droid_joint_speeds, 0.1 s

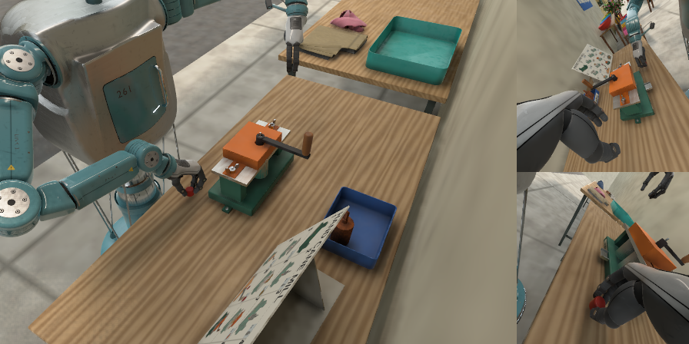R joints 59 48 -86 127 43 -50 19, 344 -75 38, 0 0 -100, 42 91 0, 14, tips 15 30 124, 25 59 126, 6 60 125. L joints 99 82 -83 104 116 -70 -40, 439 361 262, 0 0 -100, -50 86 0, 44, tips 16 -17 124, 21 -76 126, 4 -76 125. Torso joints 308. Base. Camera 861 -609 797, -35 63 -69, 87 49 1

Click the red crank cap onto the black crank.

[0.37, 0.07, 0.28, 0.45, 0.39, -0.48, 0.21, 0.99, 0.000, 0.000, 0.000, 0.000, 0.000, 0.000, 0.000, 0.000, 0.000, 0.00, 0.00, 0.00, 0.00, 0.00, 0.00, 0.00, 0.54, 0.000, 0.000, 0.000, 0.000, 0.000, 0.000, 0.000, 0.000, 0.000, 0.000, 0.000, 0.000, 0.00]
